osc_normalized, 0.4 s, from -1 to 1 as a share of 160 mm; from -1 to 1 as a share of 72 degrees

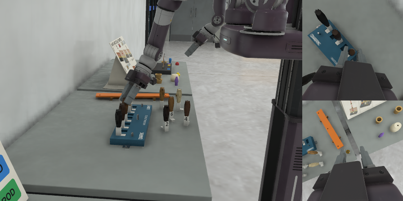R 249 -481 235, 60 -15 -79, -25 -97 0, 46. L 510 16 110, 44 39 -81, 65 -76 -1, 29. Base. Camera 327 1191 474, 7 -95 -29, -100 -8 3

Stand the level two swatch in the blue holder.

[-0.002, 0.000, 0.001, 0.000, 0.000, 0.000, 0.02, -0.366, 0.027, 0.262, -0.002, -0.002, -0.029, 0.02, 0.000, 0.000, 0.000]
